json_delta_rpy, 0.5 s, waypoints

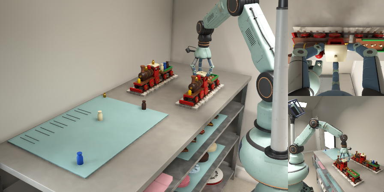R 429 -343 141, 1 1 -100, -49 -87 -1, 64, tips 0 -40 146, 34 20 146, -35 19 146. Base. Camera -189 1202 683, 50 -78 -39, -84 -54 1

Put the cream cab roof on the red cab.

{"arm": {"position": {"x": -0.1, "y": 0.0, "z": 9.3}, "rotation": {"roll": 0.1, "pitch": 0.2, "yaw": 0.0}, "grip": 0.35, "thumb": {"thumb_x": 0.0, "thumb_y": 5.6, "thumb_z": -0.9}, "index": {"index_x": -4.9, "index_y": -6.0, "index_z": -1.0}, "middle": {"middle_x": 5.2, "middle_y": -3.1, "middle_z": -1.0}}, "base": {"forward": 0.0, "left": 0.2, "turn_left": 0.0}}
